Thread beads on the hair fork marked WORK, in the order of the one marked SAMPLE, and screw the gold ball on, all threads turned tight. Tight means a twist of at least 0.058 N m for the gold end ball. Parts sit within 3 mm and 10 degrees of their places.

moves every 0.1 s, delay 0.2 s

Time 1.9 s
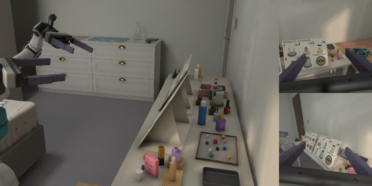C519 R430562483581507558556519419128e363617400 L438562566583529452454486412128e349579655

hold
R500498500 L500498500
R500494500e500494500 L500494500e500494500
R500488500e499488500 L500488500e501488500
R500482500e499482500 L500483500e501483500
R499477500e501478500 L500478500e499477500
R500473500e504474501 L500473500e497471499
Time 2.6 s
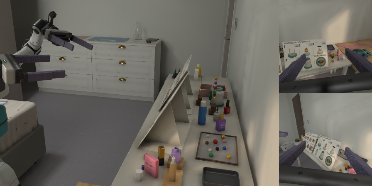C519 R430558483581507558556519419128e363614400 L438558566583529452454486412128e348576655

R500475500e503475501 L500474500e497473499
R500480500e500480500 L500480500e500480500
R500480500e500480500 L500480500e500480500
R500480500e499480500 L500480500e501481500
R500479500e500479500 L500479500e500480500
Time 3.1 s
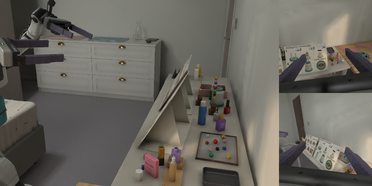C519 R430544483581507558556519419128e364599401 L438544566583529452454486412128e348560655

R500481500e499480500 L500481500e500481500
R500480500e500480500 L500480500e500480500
R500479500e500480500 L500480500e501480500
R500479500e500479500 L500480500e501480500
R500480500e500479500 L500479500e500479500
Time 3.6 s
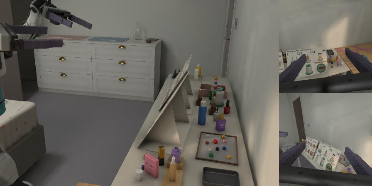C519 R430533483581507558556519419128e364590401 L438533566583529452454486412128e348551655

R500480500e500480500 L500480500e500480500
R500481500e499481500 L500480500e500481500
R500484500e497483499 L500483500e502485501
R500489500e496487499 L500489500e504491501
R500494500 L500495500
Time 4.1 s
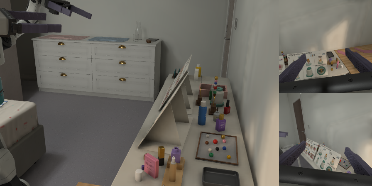C519 R430522483581507558556519419128e364577400 L438521566583529452454486412128e348538655

hold
hold
hold
R500500500
hold
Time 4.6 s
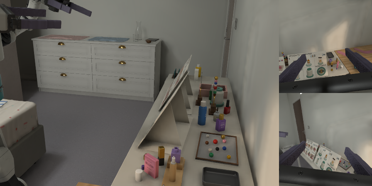C519 R430520483581507558556519419128e363575400 L438520566583529452454486412128e349538655

Re491490490
Re482478481
Re477473477
Re476470479
Re478472483
Re480473487
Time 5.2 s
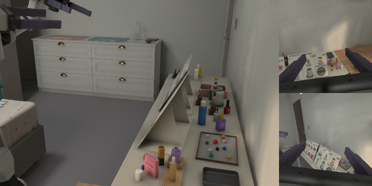C519 R430520483581507558556519419128e357568394 L438520566583529452454486412128e349538655

Re482475490
Re483478491
Re485478493
Re486480495 Le499499500
Re488482497 L500500500
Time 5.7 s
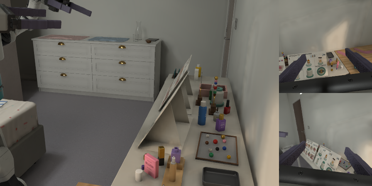C519 R430520483581507558556519419128e344551386 L438520566583529452454486412128e349538655

Re489482498
Re490483499
Re490484499
Re490485499
Re491485500
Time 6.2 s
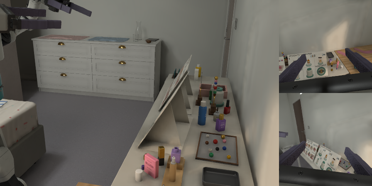C519 R430520483581507558556519419128e339543385 L438520566583529452454486412128e349537655

Re492487500
Re493487501
Re493488501
hold
hold
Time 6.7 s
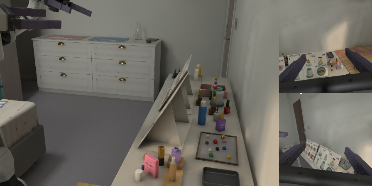C519 R430520483581507558556519419128e333534385 L438520566583529452454486412128e349537655

hold
B501500501
B502500506
B505500512
B509500519
B512500526
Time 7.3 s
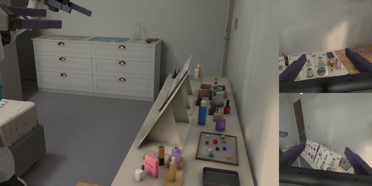C519 R431520484581507559557519420128e337534385 L438520568583529453455486412128e347537655

R501500501 B515501533
L500500501 B517501539
B520501544
B522501550
R501500500 B525501555
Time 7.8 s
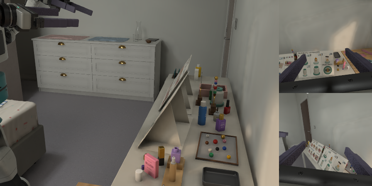C519 R441520496574507567565519426128e357534387 L439520580588529462465486408128e340538657

Re498496500 L500500501 B527501560
B529502565
B530502569
R500501501 B532502572
B533502575
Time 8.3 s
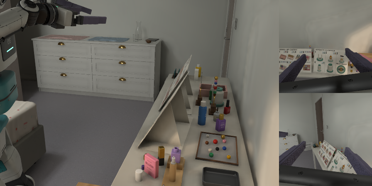C519 R458520524557507582580519443128e399533399 L438520605594529482486486402128e324538658

B534503578
B535503580
B536503581
B537502582
B537502582
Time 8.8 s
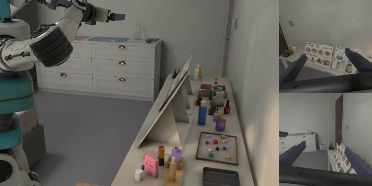C519 R470520565531507595593519468128e450533428 L426520637595529510515486402128e302538655

B536503582
B536503581
B536503580
B535503578
B533502575
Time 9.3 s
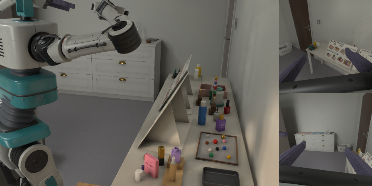C519 R468520611500507600598519499128e493533475 L405520666587529540545486412128e281538644

B531502572
B530502569
B529502565
B527501560
B524501555
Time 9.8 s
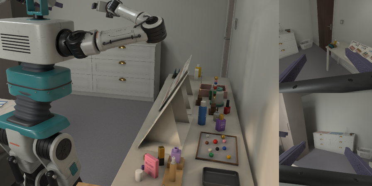C519 R455520651471507595594519527128e517533527 L378520685572529563568486428128e266538628

B522501549
B520501544
B517501538
R501500500 L501500500 B514500532
B511500525
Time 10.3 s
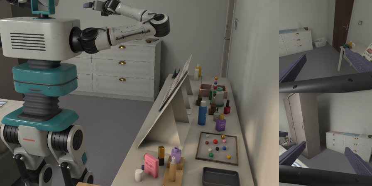C519 R437520678451507587586519547128e525533573 L355520694556529577582486445128e258538613

B508500519
R501500499 B505500512
L500500500 B503500505
B503500498
B508500489
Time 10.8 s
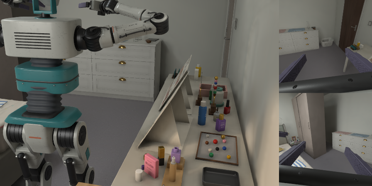C519 R430520686444507583582519554128e525533586 L347520696550529581586486452128e256538609

B514500479
R501501502 L502501502 B521499469
B527499461
B532499453
R501500501 B537498445
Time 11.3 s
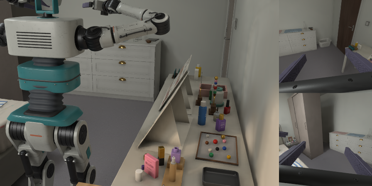C519 R437520689450507586585519549128e527533583 L355520704555529578583485447128e260537622

B542497439
R502501500 L502500501 B545497433
B548497429
B550497425
B552496423
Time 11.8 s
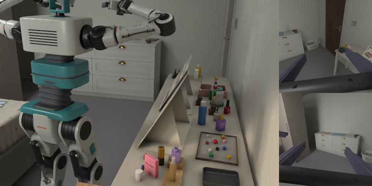C519 R472520696472507596595519526128e533533570 L396520731573529562568486428128e286536681

L501500500 B553496421
B553496422
B552496423
B550497425
B547497428
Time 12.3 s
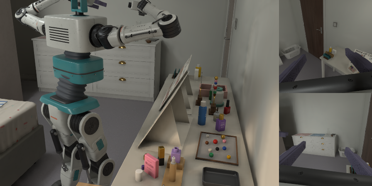C519 R514520694502507600598519497128e535533555 L453520750588529538543486411128e333536734

B545497433
B541497439
B537498445
B532499453
R499499500 L498499500 B526499461
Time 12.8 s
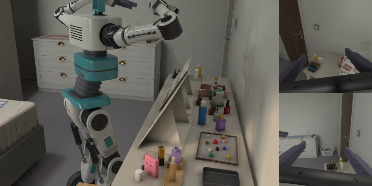C519 R546520682526507596595519473128e533533544 L500520751594529516521486403128e373536762

B520499469
R499499500 B515500478
B509500488
R499500502 L498500501
hold
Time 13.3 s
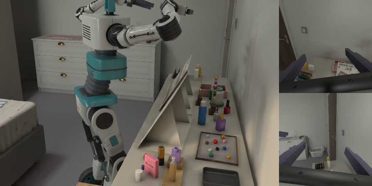C519 R563520672539507592590519460128e531533537 L527520747596529502507486401128e403536776

hold
hold
hold
R502501490
R505503477500500500494
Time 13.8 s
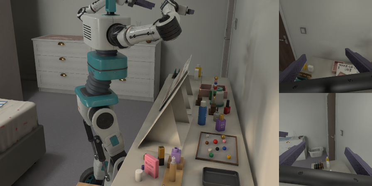C519 R564520672540507592590519460128e531533537 L528520747596529502506486401128e405537776

R508505464
R510507455500500500490
R511510451
R511513451500500500495
R511515453
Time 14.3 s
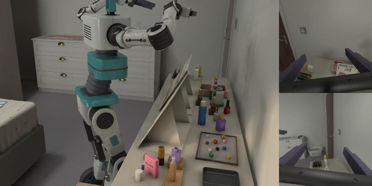C519 R567522657540507591589519460118e520543528 L528520747596529502506486401128e405537776

R511517454499500500496e467531490
R510520454e471533495
R509522455499499500495
R509527457493497500500
R508531458487494500496
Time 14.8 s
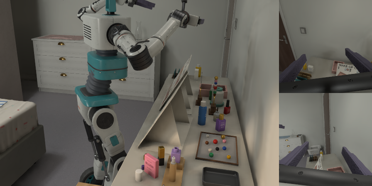C519 R573531630540507591589519459109e500561520 L528520747596529502506486401128e405537776

R508534460485493500500
R508536461484493501496
R507539462484494501500e505498501
R507541463484494501496
R507542464484494501500
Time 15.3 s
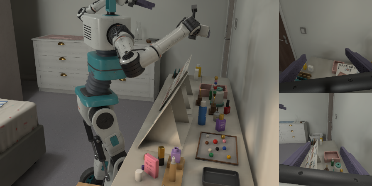C519 R577550605529528591594511467096e495567520 L528520747596529502506486401128e405537776

R506544466484494501496
R506545467484494501500
R506545467484494501496e509494501
R506544468485494500500
R506544468485494500496
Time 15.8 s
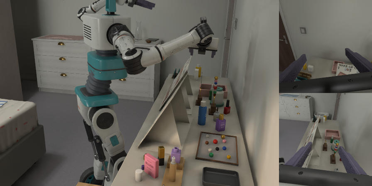C519 R580572587519551584597505475088e497563520 L528520747596529502506486401128e405537776

R505545467485494501500
R505544467485494501496
R506544467485494501500
R506544467485494501496
R506543467485494500500
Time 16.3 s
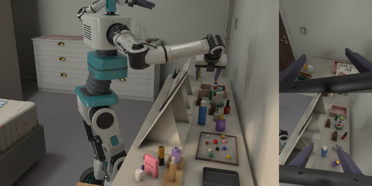C519 R582597569509573568599501486076e502559520 L528520747596529502506486401128e405537776

R505541468486495500500
R504532475489496500500
R503521483492497500500
R502511491
R501504497498500500497
